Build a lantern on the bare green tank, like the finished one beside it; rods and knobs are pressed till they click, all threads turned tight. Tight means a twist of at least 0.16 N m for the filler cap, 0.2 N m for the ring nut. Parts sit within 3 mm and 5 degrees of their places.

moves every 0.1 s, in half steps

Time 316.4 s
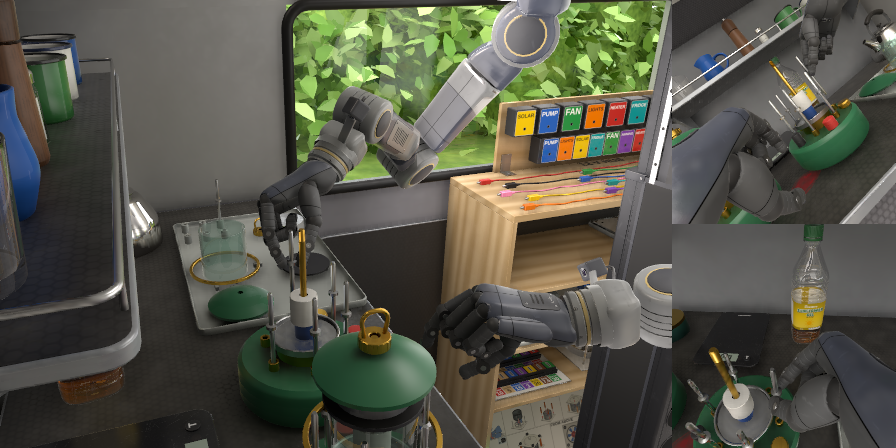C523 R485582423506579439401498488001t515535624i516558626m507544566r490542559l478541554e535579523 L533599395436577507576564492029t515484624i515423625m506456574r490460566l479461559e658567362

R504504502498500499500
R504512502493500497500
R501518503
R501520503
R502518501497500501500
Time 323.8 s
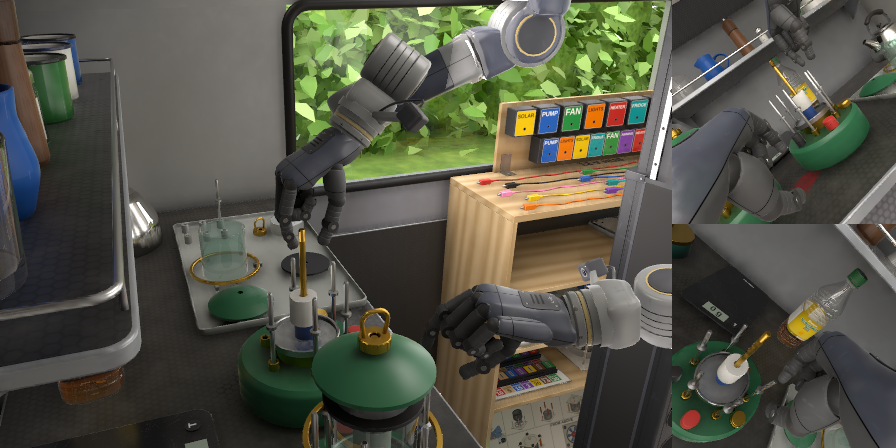C523 R491575423495600497407494463017t515525625i515570626m506543577r490540566l478539559e512553508 L533599395436577507576564492029t515484624i515423625m506456574r490460566l479461559e658567362

Rt500467499i504532499m498540546
Rt500470497i508526497m500554538
Ri507515497m502549517
Rt500492498m502528502
hold
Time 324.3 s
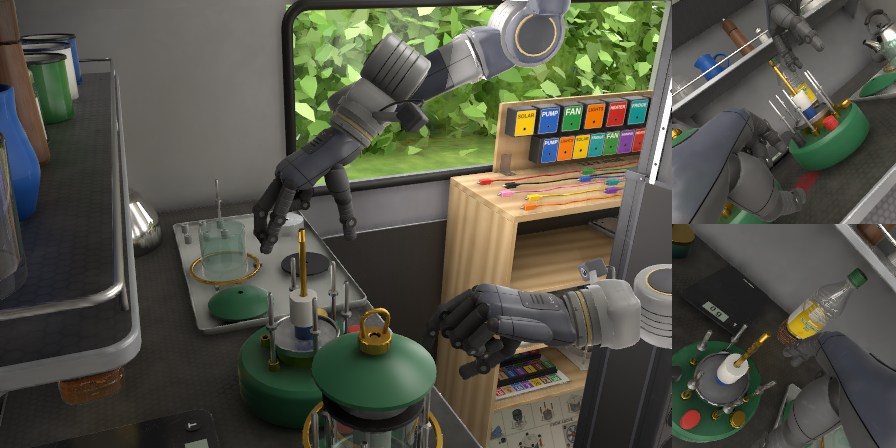C523 R491575423495600497407494463096t515488623i523605624m506603626r490540566l478539559e512553508 L533599395436577507576564492029t515484624i515423625m506456574r490460566l479461559e658567362

hold
hold
R490480526t500508501i500492501m500491500
R475464555t500512501i500488501m500487500
R464466583500498500500t500514501i500487500m500488500e505492571
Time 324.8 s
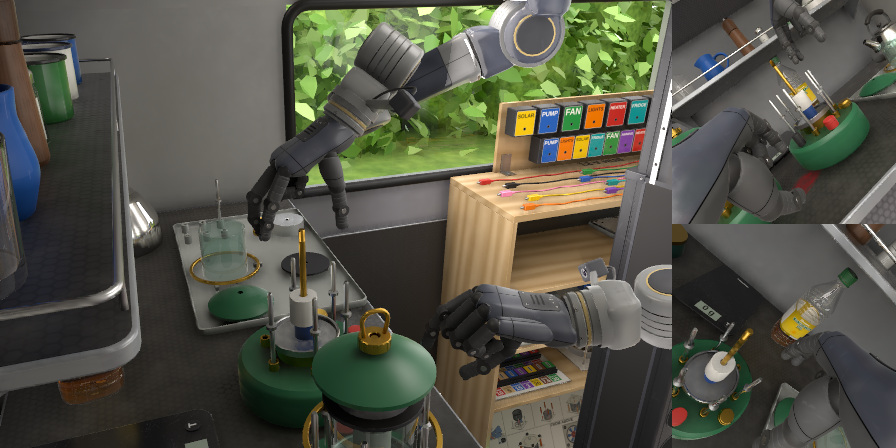C523 R488571429495600497407494463088t515495624i523597626m506598625r490540566l478539559e512552513 L533599394436577507576564492029t515484624i515423625m506456574r490460566l479461559e658567362

R458474602t500513500i500489500m500488500e515496588
R454484611500496500500t500513500i500488500m500488500
R453494613t500513500i500488500m500488500
R455500612500498500500t500512500i500489500m500488500e548516583
R455504612500498500500t500510500i500488500m500488500e552514579
